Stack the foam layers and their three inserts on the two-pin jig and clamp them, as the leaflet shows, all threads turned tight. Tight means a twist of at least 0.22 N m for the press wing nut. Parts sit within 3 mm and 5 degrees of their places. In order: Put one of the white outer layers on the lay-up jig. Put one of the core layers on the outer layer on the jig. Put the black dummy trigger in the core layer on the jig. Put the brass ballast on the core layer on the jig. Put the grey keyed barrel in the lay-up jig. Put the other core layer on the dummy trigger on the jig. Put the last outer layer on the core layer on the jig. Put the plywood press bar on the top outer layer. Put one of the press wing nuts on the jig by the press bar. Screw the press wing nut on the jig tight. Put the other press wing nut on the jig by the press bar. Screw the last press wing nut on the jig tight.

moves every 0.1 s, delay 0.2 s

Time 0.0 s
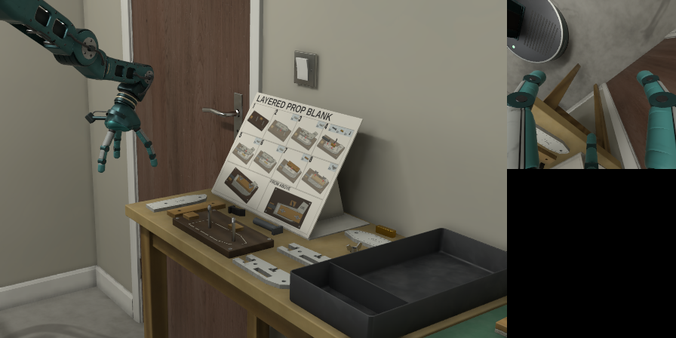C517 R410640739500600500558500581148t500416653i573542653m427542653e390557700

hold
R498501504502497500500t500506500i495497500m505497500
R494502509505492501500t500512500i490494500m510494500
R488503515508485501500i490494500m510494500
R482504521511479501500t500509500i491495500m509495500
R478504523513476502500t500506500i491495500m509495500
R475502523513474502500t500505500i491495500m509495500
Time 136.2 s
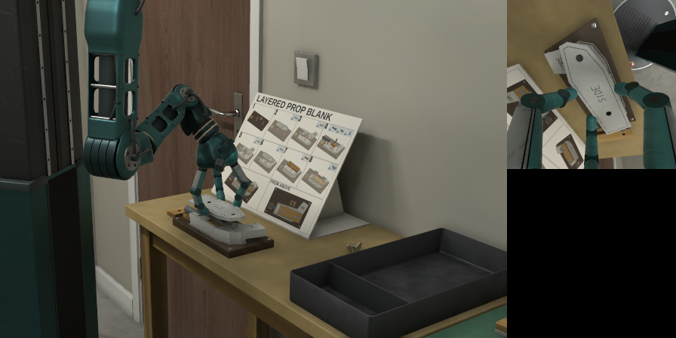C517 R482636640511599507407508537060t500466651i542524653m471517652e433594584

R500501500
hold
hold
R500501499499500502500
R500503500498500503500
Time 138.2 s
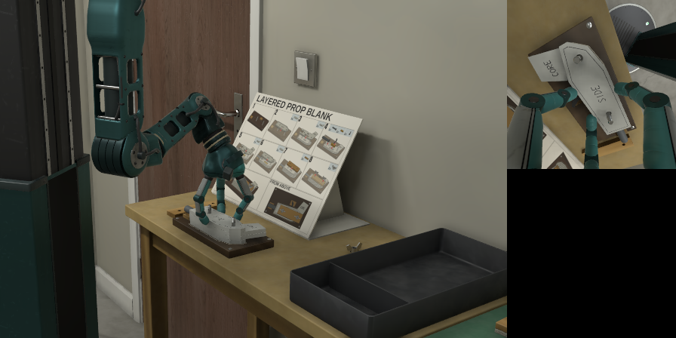C517 R482643640499600498407500537060t500466651i542524653m471517652e435594590

R500498500t500499500i501500500m499500500
R500495500m499501500
R500487499t500498499i501500500m498501500
R499480501500498500500t500497500i501501500m497502500
R494479511500490500500t500492500i504502500m493504500
R490481522500480500500t500485501i509505500m487508500
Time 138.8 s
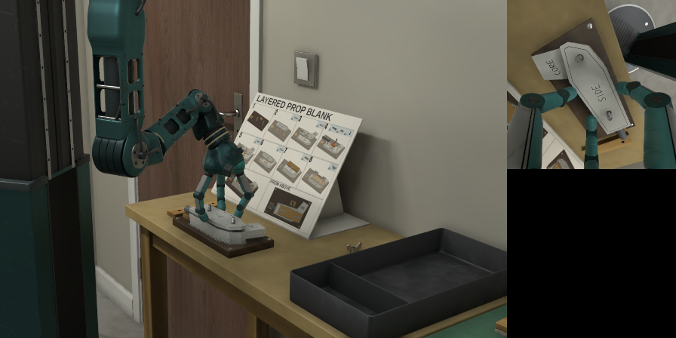C517 R483640640499600498407500537064t500465652i544525653m469518652e436595590

R485488531500472500500t500481501i513507500m484510500
R482495537501467500500t500485501m486508500
R481499539501464501500t500491500i505503499
R482500539501463501500i500500499
R482500538501464501500i497498500
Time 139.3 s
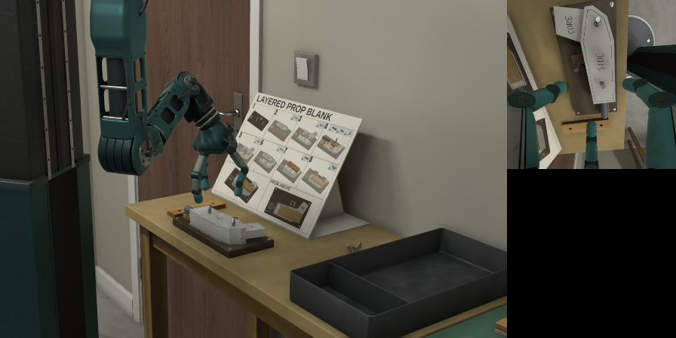C517 R476632653500600498400500497098t500446653i555532653m454527653e437595594

R481500538501464500500i496498500
R481502539501464500500i496498500
R482505539501465501500i496498500
R483513535501468501500
R485522530502472501500
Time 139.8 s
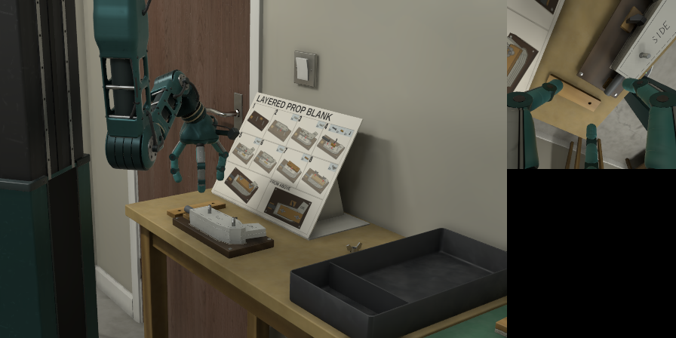C517 R466632674501600498425500434101t500442653i553530653m450529653e439594602

R490526520502481501500
R496525509501491501500
R499519503
R500510500
R500504499
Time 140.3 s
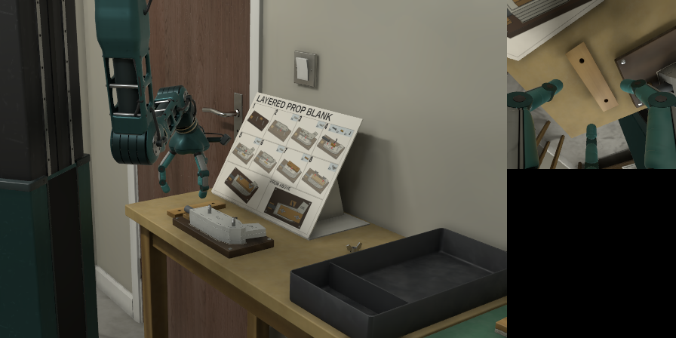C517 R460643688501600499459499409099t500442653i550529653m450529653e440594607

hold
hold
hold
Rt500521500i490494500m514492500
Rt500519501m513493501
Rt500519501m512493501
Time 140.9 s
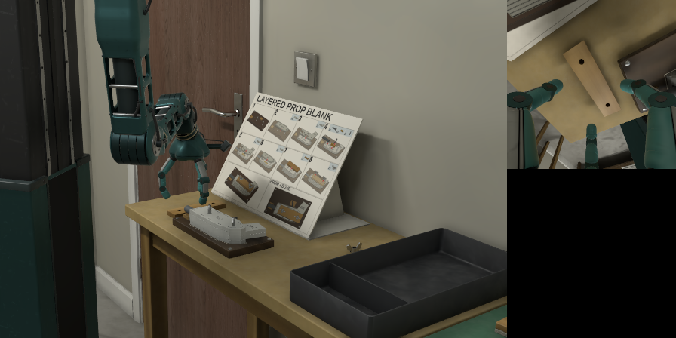C517 R460646688500600500459500409099t500442653i550529653m450529653e440594607

Rt500516499m511494500
Rm511493500
Rm511493499
Rm509495499
hold
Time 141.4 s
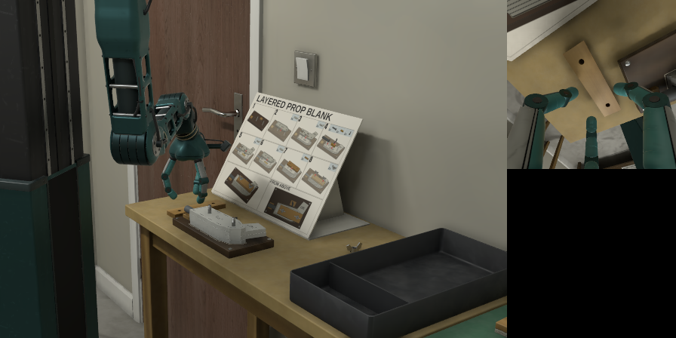C517 R460646688500600500459500409060t500470653i541524653m467519653e440594607

hold
hold
R500508501
R500515501
R500516500
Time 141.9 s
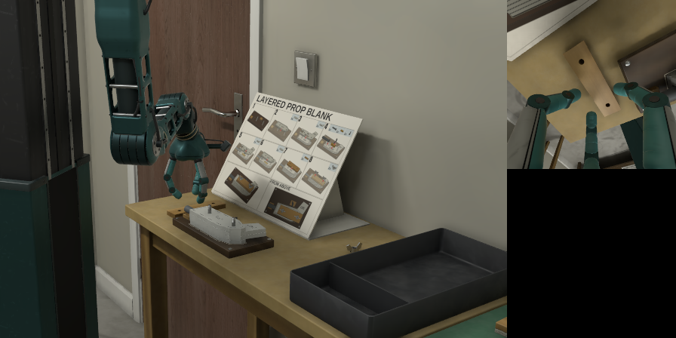C517 R460646688500600500459500409052t500472652i541523653m476514652e440594607

R500512500
R500508500
R500505500
R500503500
hold
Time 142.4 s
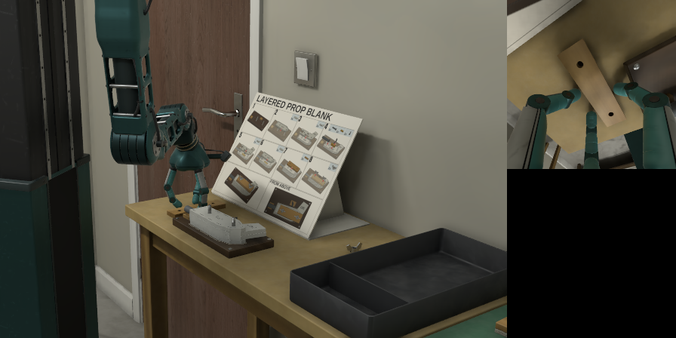C517 R460653688500600500459500409052t500472652i541523653m476514652e440594607

hold
hold
Ri490494500
hold
hold
Ri492495499
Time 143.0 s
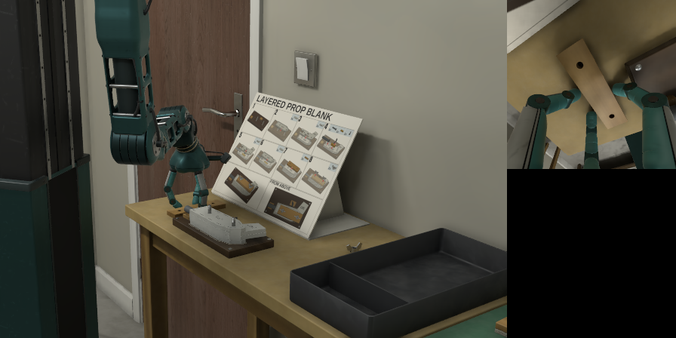C517 R460654688500600500459500409049t500472652i537521653m476514652e440594607

Ri489493498m502499500
Rt500501501i486492497
Ri486492496m503498500
Rt500502500i485491495m504498499
Rt500503500m505497499
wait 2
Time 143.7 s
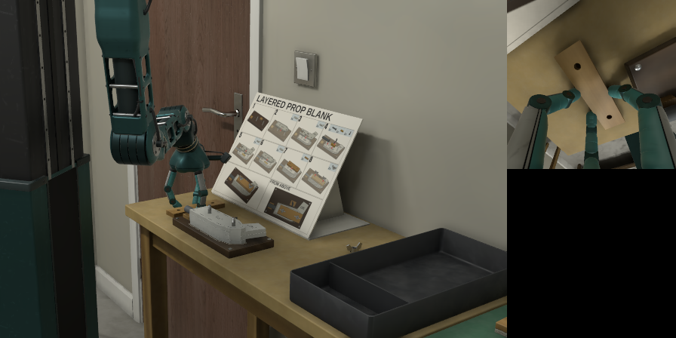C517 R460654688500600500459500409046t500472653i533519653m476514653e440594607

R500489500
R500476499500501500500
R502462496501504500500
R505453489501509501500
R511455477501520501500
R515465465502531501500
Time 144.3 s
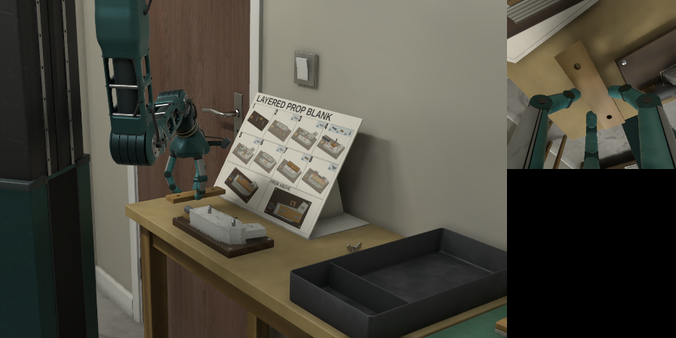C517 R460641687500600501455501411046t500472654i533519653m476514653e440594606

R518480459503536501500
R519493458503538501500
R519499458503538501500
R519500457503538500500
R519501457502539499500
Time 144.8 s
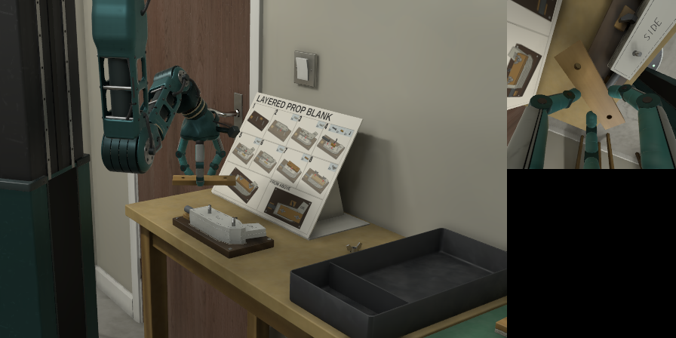C517 R469628667500600507412503452046t500472654i533519653m476514653e438595596

R518501458502539498500
R518502460502537497500
R516503463502534497500
R513507470501527498500
R509511479500519499500
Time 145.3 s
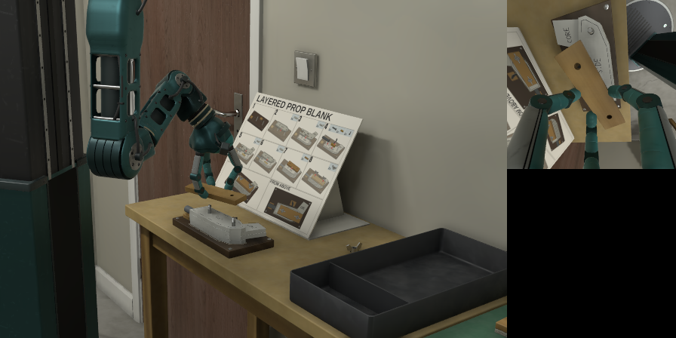C517 R479629645509599511402506520046t500472654i533519653m476514653e434594585

R505511489499510499500
R502508497
R500504500
hold
R500500500
